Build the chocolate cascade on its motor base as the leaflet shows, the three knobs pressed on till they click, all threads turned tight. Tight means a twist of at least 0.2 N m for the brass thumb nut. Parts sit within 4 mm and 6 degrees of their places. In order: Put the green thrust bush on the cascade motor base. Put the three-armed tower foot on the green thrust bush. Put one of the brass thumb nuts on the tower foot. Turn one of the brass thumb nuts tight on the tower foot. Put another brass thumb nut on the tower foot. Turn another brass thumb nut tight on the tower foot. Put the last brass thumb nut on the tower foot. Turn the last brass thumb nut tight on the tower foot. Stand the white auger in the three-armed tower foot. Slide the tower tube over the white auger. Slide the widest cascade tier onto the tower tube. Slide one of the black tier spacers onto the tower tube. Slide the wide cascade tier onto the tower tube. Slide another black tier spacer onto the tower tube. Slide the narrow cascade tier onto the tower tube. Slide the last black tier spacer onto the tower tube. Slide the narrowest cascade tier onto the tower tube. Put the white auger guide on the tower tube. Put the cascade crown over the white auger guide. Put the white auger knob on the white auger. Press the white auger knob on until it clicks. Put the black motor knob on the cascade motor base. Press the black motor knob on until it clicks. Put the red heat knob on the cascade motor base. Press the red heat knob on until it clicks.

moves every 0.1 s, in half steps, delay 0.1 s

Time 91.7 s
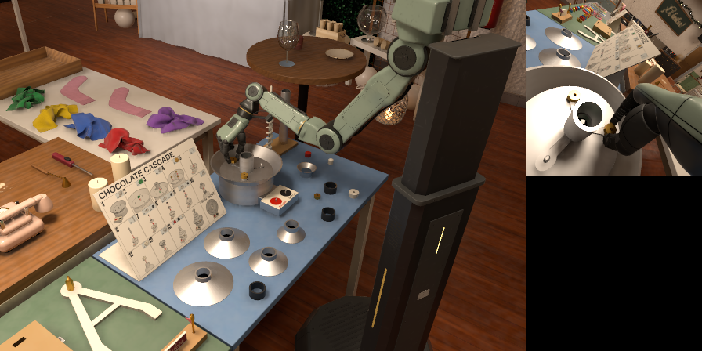C534 R477745643501600501415501447011t520533649i521572650m508554576r487551567e568704612

R499502502500526500500
hold
hold
Rt501509498i501492498
Rt500504499i500497499
Rt500499500i500501500
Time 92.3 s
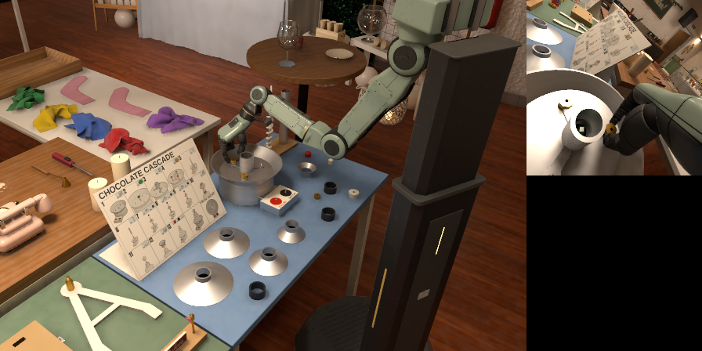C534 R477745643501600501408501460014t520531649i521573650m508554576r487551567e570705610

hold
Ri500501500
R500500500t500499500i500501500
Rt500498500i500502500
Rt500495500i499506500m500500502r500499502
Rt500497500i499507500m500499506r500499506
Rt500499500m500496507r500499506
Rt500502500m500500506r500499507
